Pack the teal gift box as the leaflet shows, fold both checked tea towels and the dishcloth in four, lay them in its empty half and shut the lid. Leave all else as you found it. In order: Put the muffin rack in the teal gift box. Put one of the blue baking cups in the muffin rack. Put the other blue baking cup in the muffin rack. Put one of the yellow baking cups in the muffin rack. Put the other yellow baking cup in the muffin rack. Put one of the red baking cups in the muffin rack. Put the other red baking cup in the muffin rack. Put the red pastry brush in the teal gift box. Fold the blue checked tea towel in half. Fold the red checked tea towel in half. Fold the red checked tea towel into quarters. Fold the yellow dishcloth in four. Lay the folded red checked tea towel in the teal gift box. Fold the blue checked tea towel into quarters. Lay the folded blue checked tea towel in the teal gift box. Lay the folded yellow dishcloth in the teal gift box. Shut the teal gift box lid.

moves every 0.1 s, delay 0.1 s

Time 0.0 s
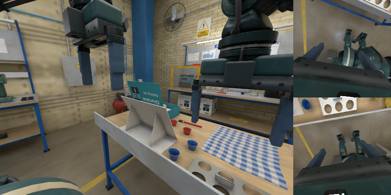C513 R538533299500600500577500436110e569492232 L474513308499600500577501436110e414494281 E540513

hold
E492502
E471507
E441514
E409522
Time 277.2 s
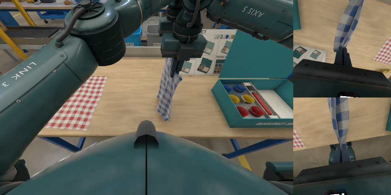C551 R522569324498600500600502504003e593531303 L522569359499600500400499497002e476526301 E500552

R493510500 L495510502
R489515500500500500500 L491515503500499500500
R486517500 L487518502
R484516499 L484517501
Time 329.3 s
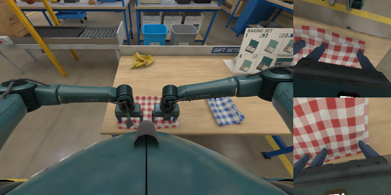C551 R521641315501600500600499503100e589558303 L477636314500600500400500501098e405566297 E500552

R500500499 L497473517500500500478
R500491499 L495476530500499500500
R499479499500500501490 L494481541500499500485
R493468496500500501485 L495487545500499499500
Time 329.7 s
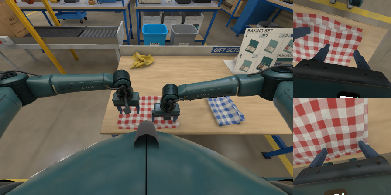C551 R521636315500600500600500503096e591555303 L475626326500600499400500501067e405560299 E500552

R484465492500501500480 L497491543500499499489
R475474492500501500500 L498495542500499500500
R470486494500501500492 L498497541501499500495
R466494496 L499499533501499500500
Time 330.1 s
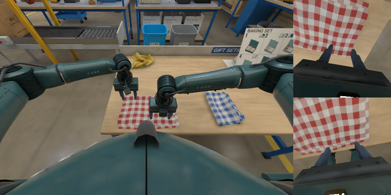C551 R511625311500600500600500502070e584551307 L473623344501600499400501499052e411558303 E500552

R462497496500500500493 L499500522
R459498496 L499500511
R456498497500500501494 L500500504
R451499498
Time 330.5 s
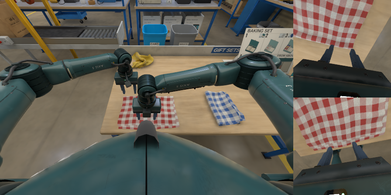C551 R493624310500600500600500502056e567553311 L473623350501600499400501499052e415558304 E500552

R450499497500500500497
R458499497
R469499498
R484500500
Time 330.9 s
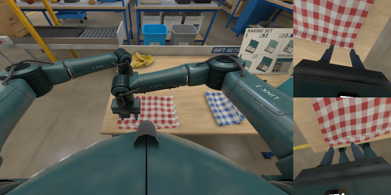C551 R477624309500600500600500502053e552554311 L473623350501600500400501499052e415558304 E500552

hold
hold
hold
R500500500
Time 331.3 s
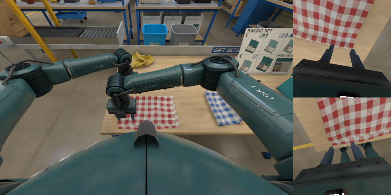C551 R474624309500600500600500502053e548555311 L473623350501600500400501499052e415558304 E500552

hold
B500498500
B500493500
B501488500
B501483500
B501479501
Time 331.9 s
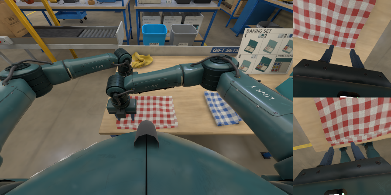C551 R474624309500600500600500502053e549555311 L473623350501600500400501499052e416558304 E500552

B501475501
B502472501
B502469500
B502467500
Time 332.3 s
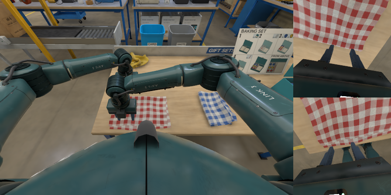C551 R474624309500600500600500502053e550555311 L473623350501600500400501499052e416558304 E500552

B502465501
B502463501
B502463501
B502464501
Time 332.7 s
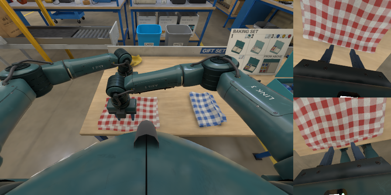C551 R474624309500600500600500502053e550555311 L473623350501600500400501499052e417558304 E500552

B502464501
B502466501
B502468500
B501471500
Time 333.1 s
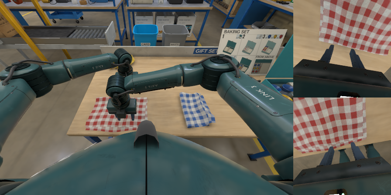C551 R474624309500600500600500502053e548555311 L473623350500600500400500499052e414558304 E500552

B501474501
B501478501
B501482500
B501487500
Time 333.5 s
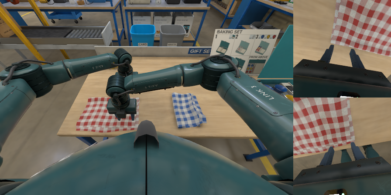C551 R474624309500600500600500502053e549555311 L473623350500600500400500499052e415558304 E500552

B501491500
hold
hold
hold
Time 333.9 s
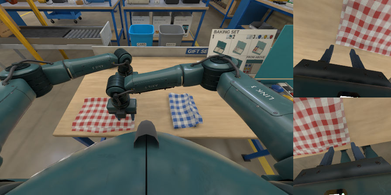C551 R474624308500600500600500502053e548555311 L473623350500600500400500499052e414558304 E500552

hold
hold
R499506500 L498505499
R497512499500501501500 L496512497500500501500
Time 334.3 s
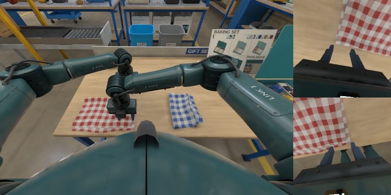C551 R474624309500600500600500502053e548555311 L473623350501600500400501499052e415558304 E500552

R496518499500501502500 L495519496500501501500
R496522499500501502500 L496522497500501501500
R497524499 L497524499
R499523499 L499523499500500501500
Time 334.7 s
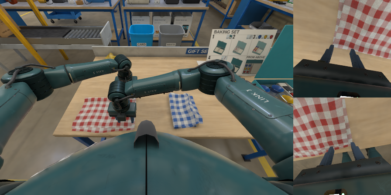C551 R473631308498600500600502501053e547559310 L471630349499600500400499499052e414561303 E500552

R500518500 L500518500
R500512500 L500513500
R500506500 L500507500
hold
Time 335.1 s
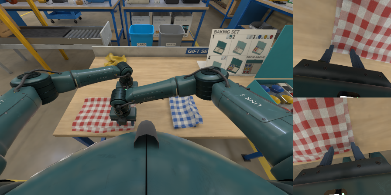C551 R472639308498600500600502500053e546563309 L471639349498600499400498499051e416565302 E500552

hold
hold
R500501500 L500501500
R500502500 L500502500
R500503500 L500503500
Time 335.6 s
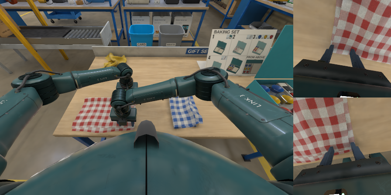C551 R472640308498600500600502500053e546563309 L471639349498600500400498500051e416565302 E500552

R500504500 L500504500
R500504500 L500504500
R500504500 L500504500
R499504500500500500494 L499505500500500500494
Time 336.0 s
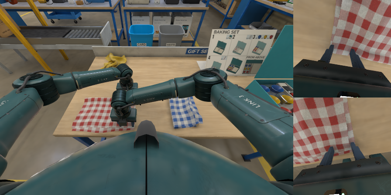C551 R472641308498600500600502500054e546564309 L471640349498600500400498500051e416566303 E500552

R498504500 L498505500
R497503500499500501490 L496504500500500501494
R496503500 L494504500
R496503500500500501496 L494505500500500501494
